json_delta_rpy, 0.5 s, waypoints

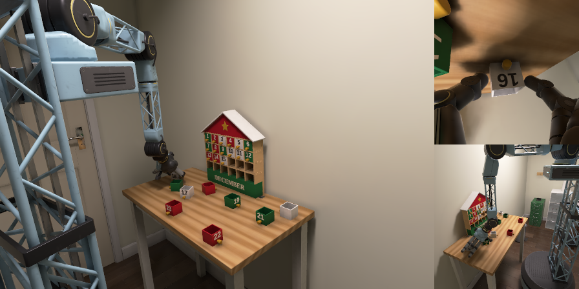R 708 336 36, 62 23 -75, -12 97 20, 59, tips 0 -42 176, 30 125 157, 0 40 178, -30 121 160. Camera -294 -697 562, 78 57 -25, 57 -82 -7

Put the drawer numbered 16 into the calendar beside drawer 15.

{"arm": {"position": {"x": 0.1, "y": -0.1, "z": 0.2}, "grip": 0.22, "thumb": {"thumb_x": 0.0, "thumb_y": 6.3, "thumb_z": -0.9}, "index": {"index_x": 0.0, "index_y": -4.0, "index_z": 4.0}, "middle": {"middle_x": 0.0, "middle_y": -8.5, "middle_z": -0.9}, "ring": {"ring_x": 0.0, "ring_y": -0.8, "ring_z": -0.3}}}
